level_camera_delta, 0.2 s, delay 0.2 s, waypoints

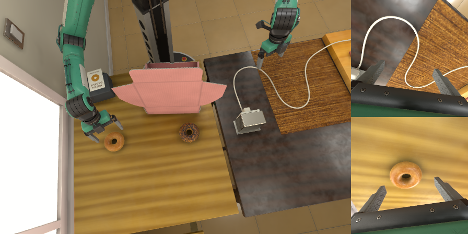R -342 820 198, 18 95 -27, 88 -3 48, 110. L 394 760 518, 15 98 -15, 87 -5 49, 110. Base. Camera 1782, -5 95 31, 100 5 0

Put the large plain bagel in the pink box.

R498506487501504503500 L500500501499500499500 B501500500
